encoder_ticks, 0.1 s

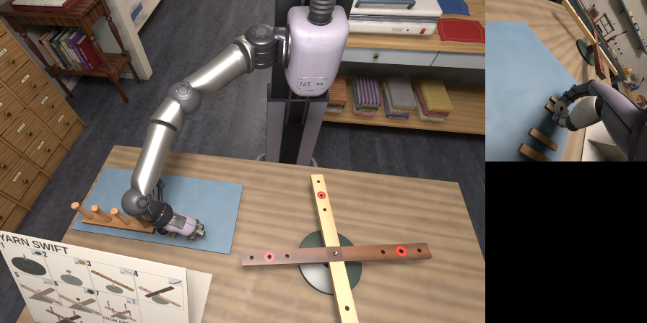R joints 84 52 72 42 -37 -77 -101, 539 -351 24, 0 0 -100, 20 98 0, 23, tips 13 22 104, 20 57 105, 5 58 105, -9 35 48. Torso joints 777. Base. Camera 786 -155 756, -56 -7 -83, -5 100 -5
3008,2638,2867,2523,1627,1177,900,23,13,22,104,20,57,105,5,58,105,-9,35,48,777,0,0,2048

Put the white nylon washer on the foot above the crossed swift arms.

3072,2666,2857,2572,1606,1156,944,8,13,29,103,19,54,105,5,53,104,-9,35,50,777,0,0,2048
